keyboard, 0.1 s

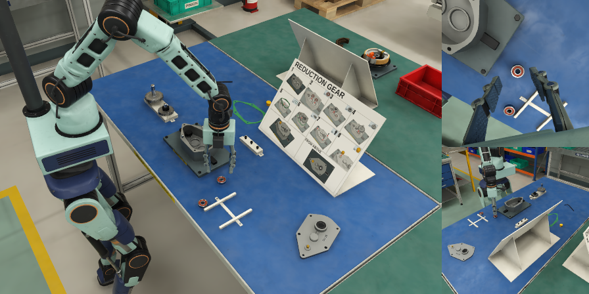R -13 987 995, 0 100 2, 100 0 -7, 60. Base. Camera 1057, -1 67 74, 100 1 0

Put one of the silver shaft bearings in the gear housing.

-
